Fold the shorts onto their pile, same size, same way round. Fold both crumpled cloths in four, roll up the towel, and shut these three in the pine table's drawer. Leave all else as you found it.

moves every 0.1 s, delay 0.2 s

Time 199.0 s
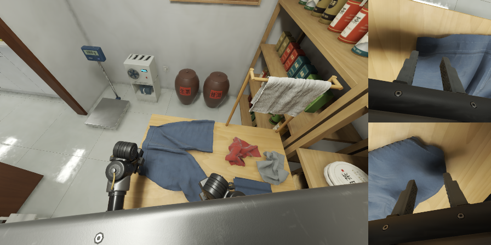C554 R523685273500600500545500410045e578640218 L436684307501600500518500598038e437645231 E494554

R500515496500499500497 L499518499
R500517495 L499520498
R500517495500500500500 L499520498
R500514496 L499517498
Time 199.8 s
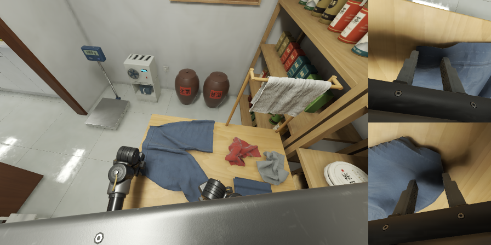C555 R523694270500600500545500411042e582639220 L435695306501600500518500598038e434645229 E494554

hold
R500501500
R500502500 L500501500
R500502500 L500502500
R500502500 L500503500
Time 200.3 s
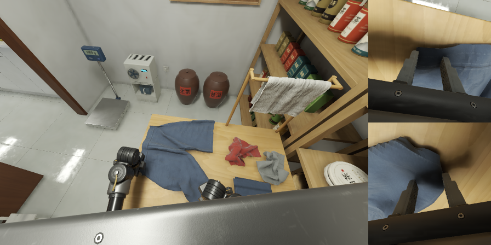C554 R523695270500600500545500411042e582639220 L435696306501600500518500598038e434645229 E494554

R500502500 L500503500
R500503500 L500503500
R500503500 L500503500500500500497
R500503500 L500503500
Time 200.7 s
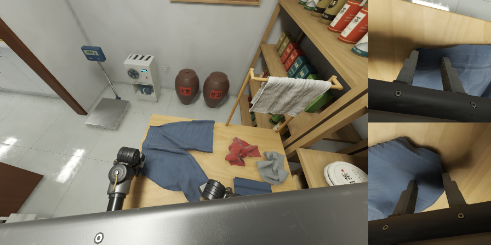C554 R523696270500600500545500411042e582639220 L435697306501600500518500598038e434645229 E494554

R500503500 L500503500
R500503500 L500503500
R500503500 L500503500
R500502500500500500497 L500503500
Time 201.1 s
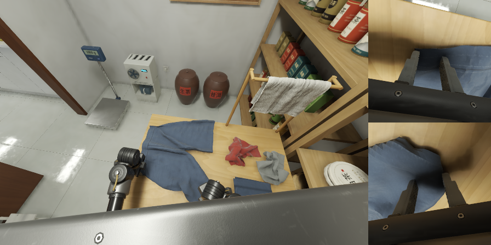C555 R523697270500600500545500411042e582639220 L435698306501600500518500598035e434645229 E494554

R500502500500500500509 L500503500
R500503500 L500503500500500500503
R500503500 L500503500500500500503
R500503500 L500503500
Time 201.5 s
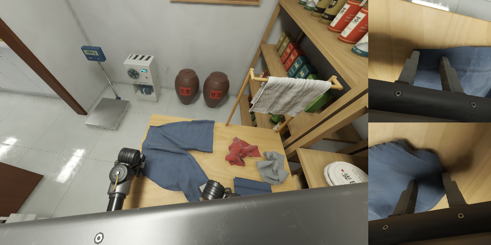C554 R523698270500600500545500411042e583639221 L435699306501600500518500598035e433645229 E494554

L500503500500500500497
hold
hold
L500503499
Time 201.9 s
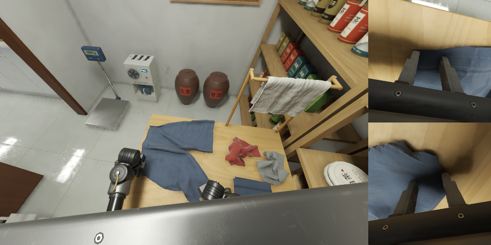C554 R523699270500600500545500411041e583639221 L435699307501600501518499598035e433645229 E494554

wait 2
R500501500 L500503499499500500503
R500502500
R500503500
hold
R499503501 L500502500500500500497
hold
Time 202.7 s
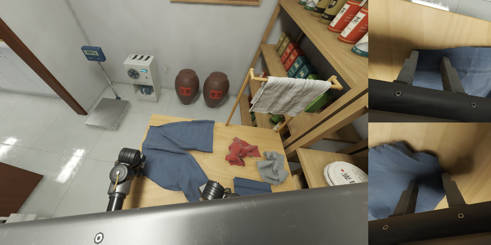C554 R523699270500600500545500411041e583639221 L435699307500600500518500598038e433645229 E494554

R500502500
R500502500 L500503499
hold
hold
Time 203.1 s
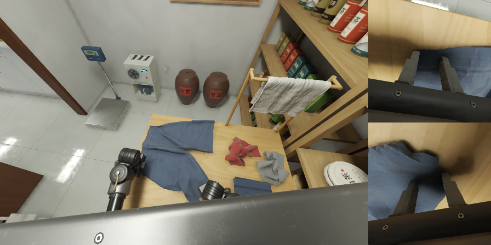C554 R523699270500600500545500411041e583640221 L435699307500600501518499598035e433645229 E494554

R500502500500500500493 L500503500499500500497
hold
L500502500500500500497
L500503499500500500490
R500502501500500500494 L499503499500500500497
